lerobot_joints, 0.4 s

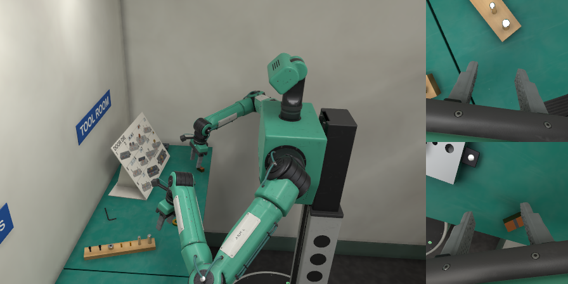R joints 28 76 -47 126 -120 79 14, 441 -392 88, 17 -5 -98, 54 -83 13, 60. L joints 45 44 -54 130 -131 100 36, 489 178 154, 33 -5 -94, -50 -85 -13, 49. Torso joints 673. Base. Camera 247 1253 1071, 6 -88 -46, -100 -8 3
{"right_j1.pos": 28.3, "right_j2.pos": 75.9, "right_j3.pos": -46.6, "right_j4.pos": 126.4, "right_j5.pos": -119.8, "right_j6.pos": 78.8, "right_j7.pos": 14.5, "right_grip.pos": 54, "left_j1.pos": 45.5, "left_j2.pos": 44.1, "left_j3.pos": -54.1, "left_j4.pos": 130.1, "left_j5.pos": -130.8, "left_j6.pos": 100.2, "left_j7.pos": 35.5, "left_grip.pos": 44, "t1.pos": 673.3, "forward.pos": 0.0, "left.pos": 0.0, "turn_left.pos": 0.0}

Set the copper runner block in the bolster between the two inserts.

{"right_j1.pos": 26.0, "right_j2.pos": 80.9, "right_j3.pos": -48.1, "right_j4.pos": 118.5, "right_j5.pos": -108.3, "right_j6.pos": 75.1, "right_j7.pos": -10.1, "right_grip.pos": 54, "left_j1.pos": 45.5, "left_j2.pos": 44.1, "left_j3.pos": -54.1, "left_j4.pos": 130.0, "left_j5.pos": -130.8, "left_j6.pos": 100.2, "left_j7.pos": 35.5, "left_grip.pos": 44, "t1.pos": 673.3, "forward.pos": 0.0, "left.pos": 0.0, "turn_left.pos": 0.0}
